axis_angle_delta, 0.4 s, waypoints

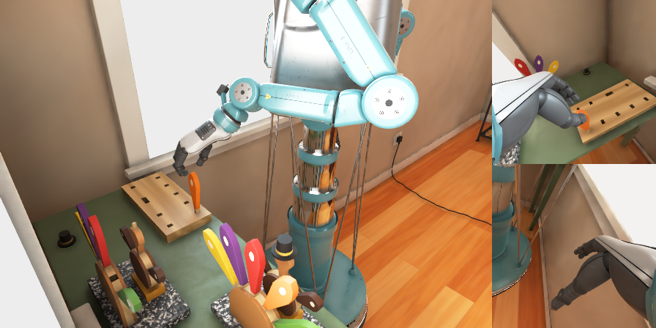R 21 -310 692, 0 0 -100, 96 29 0, 96, tips 15 -12 123, 21 106 124, 4 106 125. L 253 333 918, 35 -21 -91, -52 -85 -1, 30, tips 15 -24 125, 21 -69 126, 4 -70 126. Base. Camera -123 963 1336, 30 -81 -50, -94 -34 -2

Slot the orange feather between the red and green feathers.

right position: 0.0 0.0 0.0; rotation: 0.25 0.64 -0.73 0.3
left position: 0.0 0.0 -3.5; rotation: 0.03 -1.00 0.07 0.5; gripper: 1.2; thumb: 0.0 -1.0 0.0; index: 0.0 1.0 0.0; middle: 0.0 1.0 0.0
base: 0.0 0.0 0.0
